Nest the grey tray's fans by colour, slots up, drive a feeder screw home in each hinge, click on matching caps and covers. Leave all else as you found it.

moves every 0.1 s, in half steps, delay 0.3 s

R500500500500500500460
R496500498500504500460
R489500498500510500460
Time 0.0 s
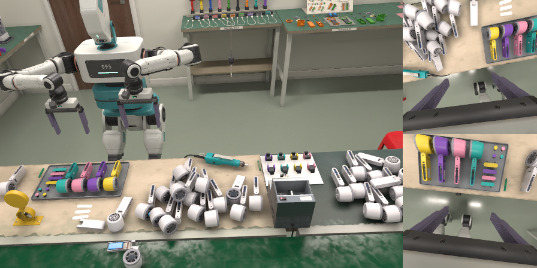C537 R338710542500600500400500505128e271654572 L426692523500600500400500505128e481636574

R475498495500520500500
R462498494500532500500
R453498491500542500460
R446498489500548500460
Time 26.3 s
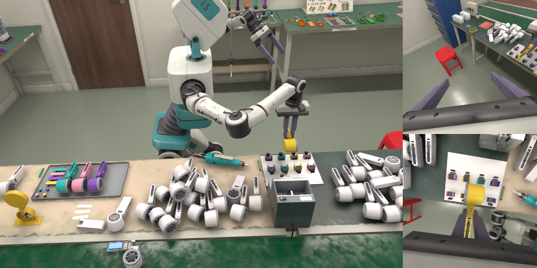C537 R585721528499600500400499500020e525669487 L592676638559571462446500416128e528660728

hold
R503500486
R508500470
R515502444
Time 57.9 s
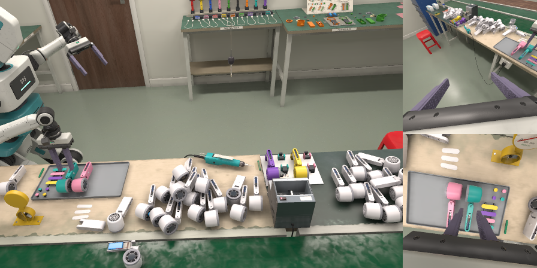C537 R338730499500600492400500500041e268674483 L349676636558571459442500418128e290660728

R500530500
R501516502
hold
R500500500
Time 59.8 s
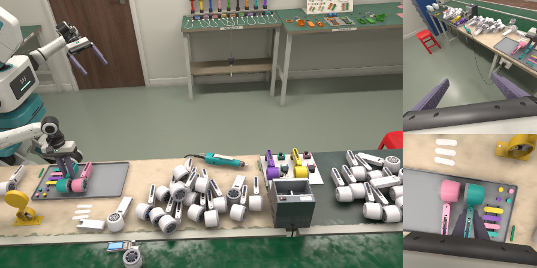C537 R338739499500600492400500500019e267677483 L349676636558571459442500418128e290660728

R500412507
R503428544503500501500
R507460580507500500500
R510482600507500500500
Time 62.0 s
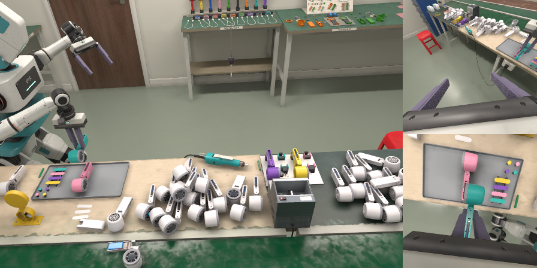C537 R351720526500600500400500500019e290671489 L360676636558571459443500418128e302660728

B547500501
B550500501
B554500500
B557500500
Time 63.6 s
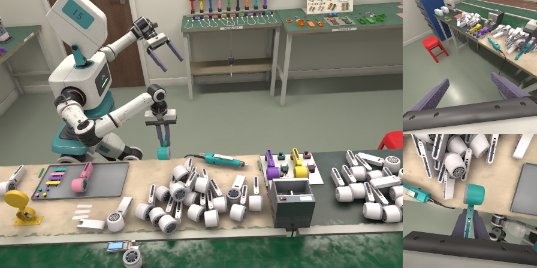C537 R455720524500600500400500499019e396671486 L462676633558571460443500418128e406660725

B573500501
B572501501
B571501501
B569500501
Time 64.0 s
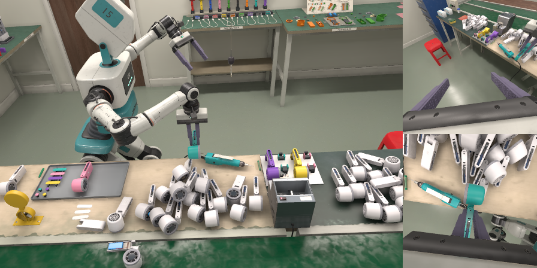C537 R484721523500600500400500499019e421671486 L491676633558571460444500417128e431660725

B566499501
B564500501
B561500501
B558500501
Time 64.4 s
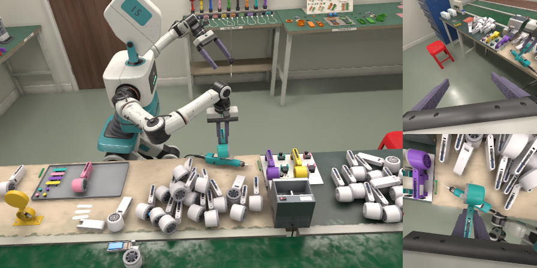C537 R519720523500600500400500498019e460671485 L526676633558571460444500417128e468660724

B555500500
B552500500
B548500501
B544500501
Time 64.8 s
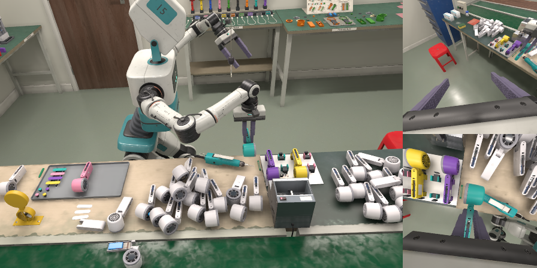C537 R545720523500600500400500498019e486671485 L552676633558571460444500417128e494660724

B539500500
B535500500
B531500501
B526500501
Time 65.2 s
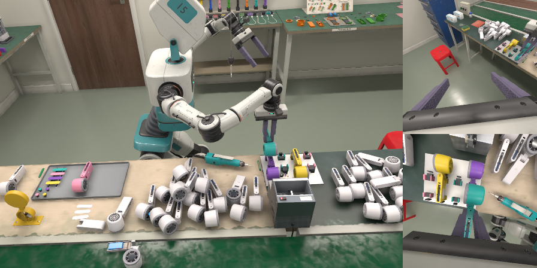C537 R566720523500600500400500498019e506671485 L572676633558571461444500417128e513660724

B521500500
B516500500
B511500500
B506500500
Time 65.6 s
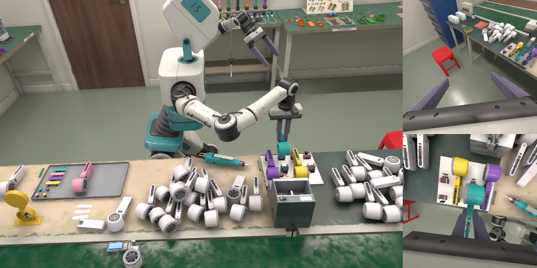C537 R579721523500600500400500498019e518671485 L585676633558571461444500417128e525660724

hold
hold
R496500491
R493500476
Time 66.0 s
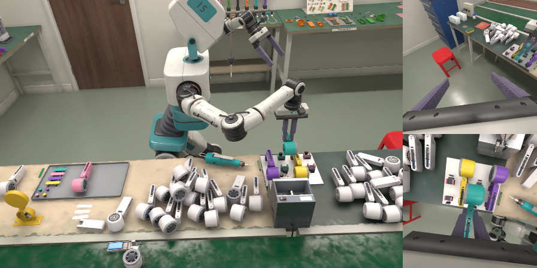C537 R583720523500600500400500498019e521671485 L589676632558571461444500417128e528660723

R488502455500502500500
R482502439
R481502430500502500500
R481502433
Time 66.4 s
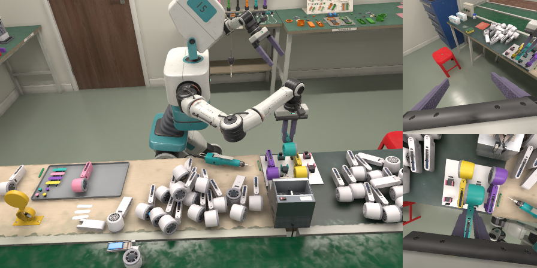C537 R582721519500600500400500498019e517671482 L589676632559571461444500417128e528660723

R485502450498502501500
R491502470
R497500485
hold
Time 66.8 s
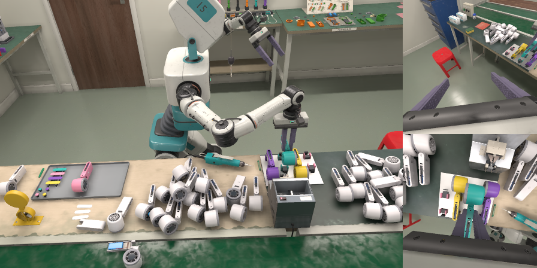C537 R578721505500600500400500499019e510673478 L589676632559571461444500417128e528660723

hold
hold
hold
hold
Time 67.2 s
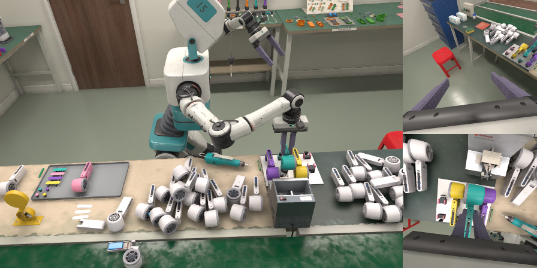C537 R577722502500600499400500500019e509673477 L589676632559571461444500417128e528660723

hold
R501512502502500499500
R501528502
R500544500
R500554500
R501550502
R500540500
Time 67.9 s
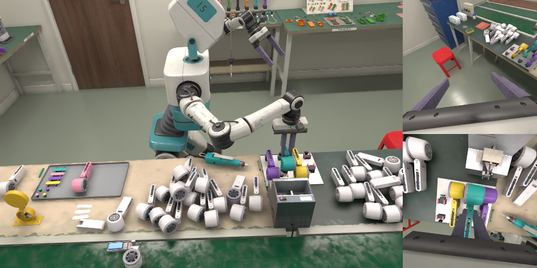C537 R577726502501600500400501500019e508674477 L589676632559571461444500417128e528660723

R500528500
R500518500
hold
hold
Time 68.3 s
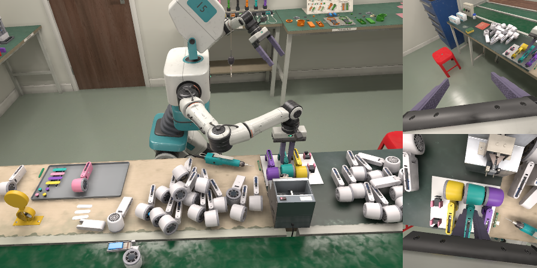C537 R577736502500600500400500500019e507677476 L589676632559571461444500417128e528660723

hold
R500500500500500500521
hold
hold
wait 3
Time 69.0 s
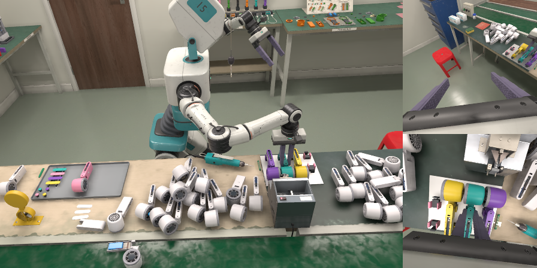C537 R577737502500600500400500500019e507677476 L589676632559571461444500417128e528660723

R500494500
R500482500
R502460503
R501438509
